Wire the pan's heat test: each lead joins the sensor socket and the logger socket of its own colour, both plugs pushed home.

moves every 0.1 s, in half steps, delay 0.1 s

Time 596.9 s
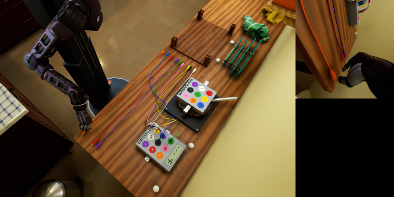C563 R410726321461577449579500439008t513524604i513554605m505536562r492534555l482533550e357670395

R499528501
R501522501
R501516501
R501510501
hold
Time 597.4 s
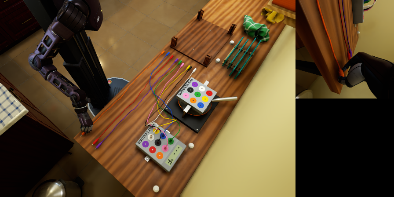C563 R409732321460576449579500439008t513524604i513554605m505536562r492534555l482533550e360673397

hold
Rt500505500i500497500
hold
Rt500505500
Rt500505500i500496500
Rt500501500i500496500
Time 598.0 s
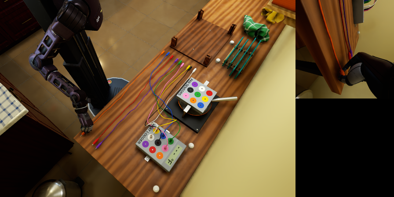C563 R409732321461576449579500439003t512529605i513552605m505536562r492534555l482533550e360673397

Rt500503499i500497499
Rt501508497i501492497m500500498r500500498l500500498
Rt501508497i501494497m500500497l501500498
Rt501507498i501494498r500500497
R501490501m500500497l501500498
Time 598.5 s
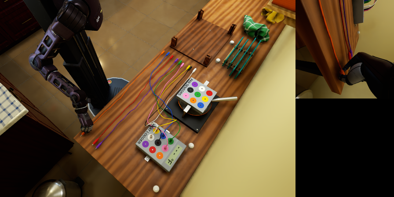C563 R409732321460576449579500439002t512530604i513551605m505537560r492534553l482533548e360673397

R501480501t501506499m500500497r500500498l500500498
R504468501r500500498
R504462501
R501474501m500500498r500501498l500501499
R501490501
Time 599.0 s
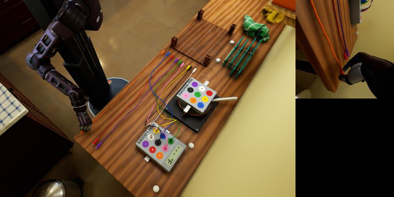C563 R410726321461576449579500439002t513530605i513551605m505537557r492534551l482533546e357669395

hold
hold
R518482495501502499500
R537466488504504496500
R551456482510506487500e518506464
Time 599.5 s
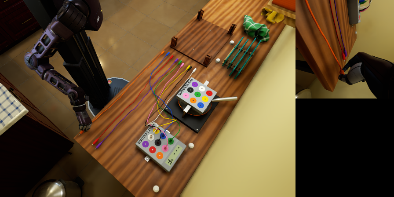C563 R412723320461577450578500438002t513530605i513551605m505537556r492535550l482534546e358669392

R559452479514508477500e522508460
R563452478518510473500
R567456473519512469500
R570460470519514469500
R573464470519512469500
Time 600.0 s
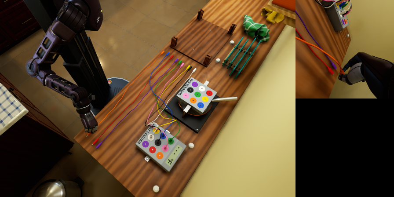C563 R428712314476591465571492430002t513530605i513551605m505537556r492535550l482534546e365671379

R574466472519512469500
R574472472519512469500
R576474470519512469500e551504452
R576478470519512469500e549498452
R576480470519512469500e553502459
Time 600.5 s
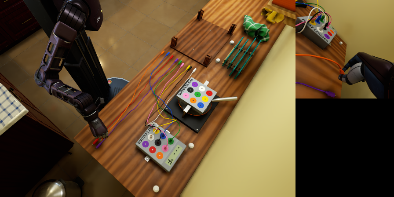C563 R448704307501599484560487421002t513530605i513551605m505537556r492535550l482534546e378672367

R576482470519514469500t500507498l500500499
R576484470519514469500
R577486469519512469500t500508497i501492498m500501499r500501499l500501499
R576488470519512469500t501510497i501491498l500501499
R576490470519512469500t502511496i502490497m500501498r500501498l500501499
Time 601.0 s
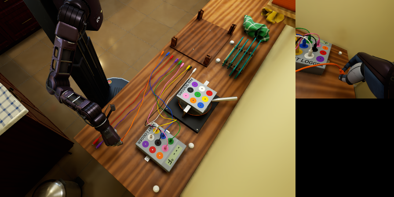C563 R469700299529596501546487412002t512530604i513551605m505537555r492535549l482534545e395675359

R576492470519512469500t502512496i502488496
R577492472519512469500t502513495i502487495l500500499
R579496473519514469500m500500499
R577500475519514469500
R575510477518512470500i502488496
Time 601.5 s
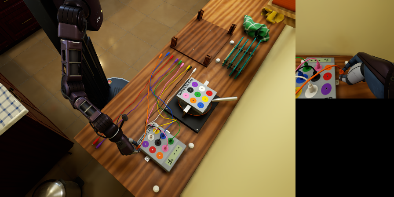C563 R491698291556582513533493406001t512530604i513550605m505538553r492536547l482535543e414675355

R570518479516512471500
R563526483514510474500
R554532491510508481500
R541536498505504489500
R527532501501502496500
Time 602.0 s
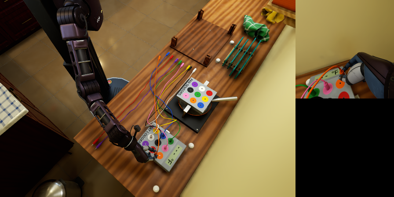C563 R508704286573566518524500403001t512530604i513551605m505538553r492536547l482535543e432674356

R511518503t503511496i502490496
Rt503510497i502491497r499501499
R499498504t502506499i501495499r499500500
Rm500500501
Rm500499502r500499501l501500501
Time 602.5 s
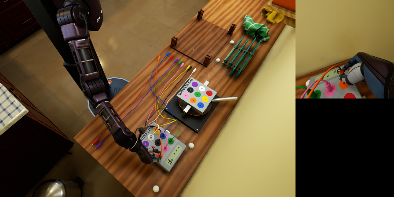C563 R511708286574565518523500403002t512530604i514551605m505538553r491536547l481535543e434673356

Ri500494498r500500502
hold
hold
hold
hold
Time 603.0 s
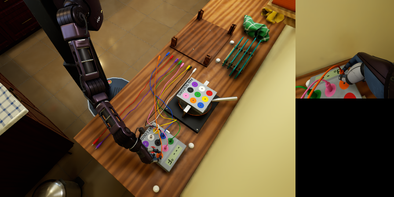C563 R510708286574565518523500403002t512530605i513551605m505537555r491536549l482535544e434673356

R497498503
hold
R497498503
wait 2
R499500504504500496500
R499502504506500491500
R500504506505500489500
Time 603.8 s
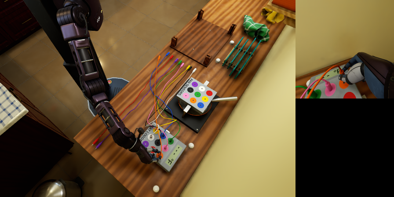C563 R510708286576562519523501403002t512530605i513551605m505537555r491536549l482535544e434673356

R501504504504500490500
R501502504503500494500
hold
hold
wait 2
R497500503501500501500
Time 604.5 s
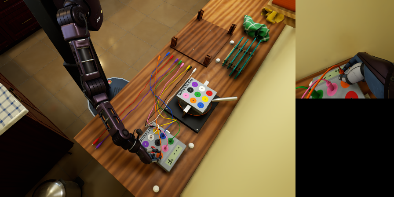C563 R511709286579558520523502403002t512530605i513551605m505537555r491536549l482535544e435674356

R496504504
R497504506501500501500
R499504504
R500504503
R500506503
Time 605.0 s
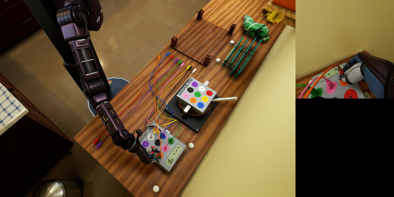C563 R510710286578558521523504403002t512530605i513551605m505537555r491536549l482535544e435673356

hold
R499504504
hold
Rt500507497i501494498m500500501
Rt500508497i501492498
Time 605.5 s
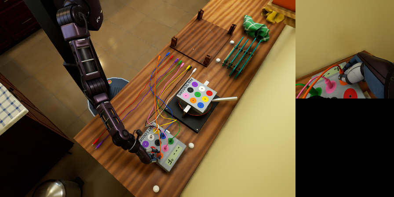C563 R510711286578558521523503403002t513530605i513551605m505537555r491536549l482535544e435673356

Rt500509496i501491497m500501499r500500499
Rt501513496i502488496l500500499
R500504503t502519492i504481492
R500506503t502523490i504478490m500500499r500500499
R501508504
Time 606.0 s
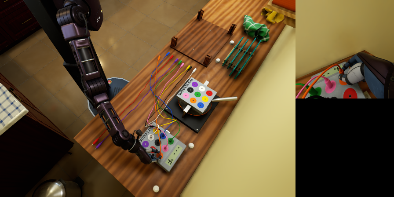C563 R510712287578558521524504403000t514531604i521550605m505538554r491536548l482535543e436673356

R501508504t501522490i496478489
R500512503m500500499r500501499
R500512503
hold
R501506504
